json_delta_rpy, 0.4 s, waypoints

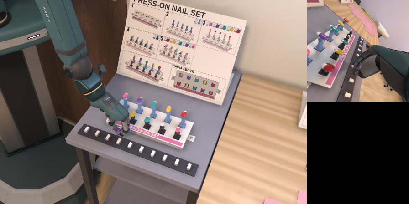R 495 226 35, 0 0 -100, 90 44 0, 9, tips 15 33 124, 24 57 125, 6 57 125. Base. Camera 1100 -26 828, -59 37 -72, 51 86 2

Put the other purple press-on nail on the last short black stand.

{"arm": {"position": {"x": 33.2, "y": 79.0, "z": 21.8}, "rotation": {"roll": -0.3, "pitch": 0.0, "yaw": 6.0}, "grip": 0.00, "thumb": {"thumb_x": 0.0, "thumb_y": 3.0, "thumb_z": -1.0}, "index": {"index_x": -0.4, "index_y": -0.5, "index_z": 0.4}, "middle": {"middle_x": -0.2, "middle_y": -2.5, "middle_z": -1.0}}}
